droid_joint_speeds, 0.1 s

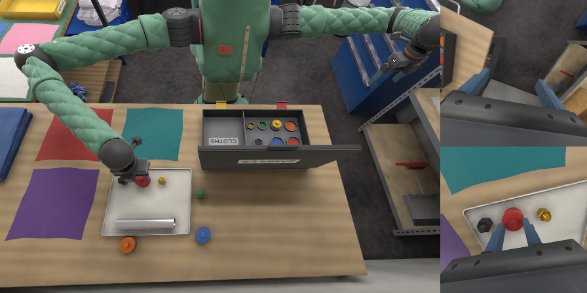R joints 103 71 -99 113 95 -91 48, 680 -434 64, 0 0 -100, 11 99 0, 38. L joints -39 88 70 127 109 -116 45, 459 528 234, 0 0 -100, -9 100 0, 100. Torso joints 446. Base. Camera 938 -198 825, -41 9 -91, 13 99 4

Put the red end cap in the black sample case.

[-0.07, 0.00, -0.01, -0.01, -0.05, 0.06, -0.01, 0.65, 0.00, 0.00, 0.00, 0.00, 0.00, 0.00, 0.00, 0.09, 0.000, 0.000, 0.000, 0.00]
